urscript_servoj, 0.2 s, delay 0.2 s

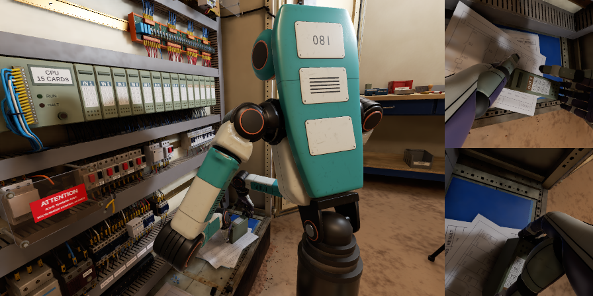R joints 40 -5 -41 74 -1 -90 110, 539 67 348, -8 47 -88, 35 -81 -47, 93, tips 15 -10 122, 21 98 121, 5 100 124, -12 103 121, -28 102 98. L joints 4 39 -30 108 -149 31 -68, 437 107 369, 26 -90 -35, -53 -44 73, 19, tips 56 -104 74, 30 -128 104, 4 -148 99, -17 -142 92, -39 -120 81. Torso joints 102. Camera -392 410 971, 93 -27 -24, -29 -95 -5
servoj([0.6947, -0.0903, -0.7073, 1.2917, -0.0249, -1.5771, 1.9231]) # right
rq_move(0) # right
set_thumb([0.015, -0.010, 0.122]) # right
set_index([0.021, 0.098, 0.121]) # right
set_middle([0.005, 0.100, 0.124]) # right
set_ring([-0.012, 0.103, 0.121]) # right
set_little([-0.028, 0.102, 0.098]) # right
servoj([0.0758, 0.6744, -0.5247, 1.8868, -2.6066, 0.5326, -1.1783]) # left
rq_move(203) # left
set_thumb([0.056, -0.104, 0.074]) # left
set_index([0.030, -0.128, 0.104]) # left
set_middle([0.004, -0.148, 0.099]) # left
set_ring([-0.017, -0.142, 0.092]) # left
set_little([-0.039, -0.120, 0.081]) # left
set_torso([0.102])

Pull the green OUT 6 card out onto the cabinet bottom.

servoj([0.6843, -0.0955, -0.7086, 1.2874, -0.0140, -1.5769, 1.9243]) # right
rq_move(29) # right
set_index([0.021, 0.103, 0.120]) # right
set_middle([0.004, 0.084, 0.125]) # right
set_ring([-0.012, 0.105, 0.119]) # right
set_little([-0.028, 0.101, 0.098]) # right
servoj([0.1129, 0.6940, -0.5720, 1.8690, -2.5457, 0.4886, -1.2161]) # left
rq_move(241) # left
set_index([0.032, -0.118, 0.110]) # left
set_middle([0.004, -0.150, 0.097]) # left
set_ring([-0.017, -0.142, 0.093]) # left
set_little([-0.039, -0.121, 0.081]) # left
